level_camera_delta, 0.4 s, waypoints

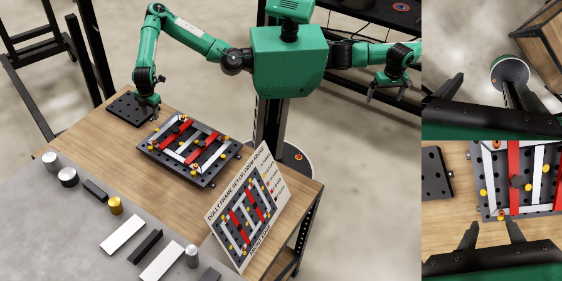R -297 1203 1273, 0 100 0, 84 0 -55, 52. L 667 1080 1209, 0 100 0, -100 0 -5, 110. Base. Camera 1411, -2 74 68, 100 3 0

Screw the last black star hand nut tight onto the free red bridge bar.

R426489528500478500500 L500500500500500500500 B500500500
